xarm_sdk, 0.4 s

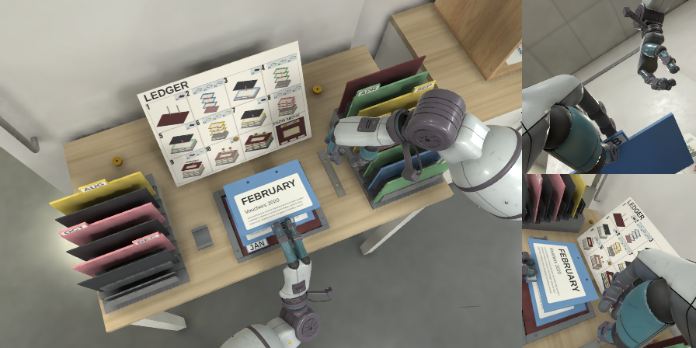R 834 -194 250, -1 -1 -100, 73 69 -2, 13, tips 21 41 153, 34 75 155, 9 75 154. L 765 -18 118, 99 -5 9, 9 3 -100, 0, tips 22 -48 152, 31 -68 154, 3 -67 153. Base. Camera 539 124 1114, 35 -13 -93, -36 -93 -1
right.set_servo_cartesian([834.2, -193.7, 249.9, -179.0, 0.2, 133.3])
right.set_gripper_position(92)
right.move_thumb(21.1, 41.4, 153.2)
right.move_index(33.8, 74.7, 154.5)
right.move_middle(8.9, 74.8, 154.3)
left.set_servo_cartesian([765.0, -18.0, 117.9, -85.0, 2.1, -92.8])
left.set_gripper_position(0)
left.move_thumb(21.6, -48.1, 152.0)
left.move_index(31.2, -67.7, 153.9)
left.move_middle(3.5, -66.8, 153.0)
base.move(0.0, 0.0, 0.0)

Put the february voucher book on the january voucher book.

right.set_servo_cartesian([833.9, -193.7, 249.8, -179.0, 0.2, 133.3])
right.set_gripper_position(93)
right.move_thumb(21.0, 41.3, 153.5)
right.move_index(33.4, 74.2, 154.6)
right.move_middle(9.2, 74.4, 154.8)
left.set_servo_cartesian([765.3, -18.1, 100.4, -85.0, 2.1, -92.8])
left.move_thumb(24.2, -72.5, 141.5)
left.move_index(29.5, -51.1, 146.4)
left.move_middle(5.9, -55.3, 146.5)
base.move(0.0, -0.1, 0.0)
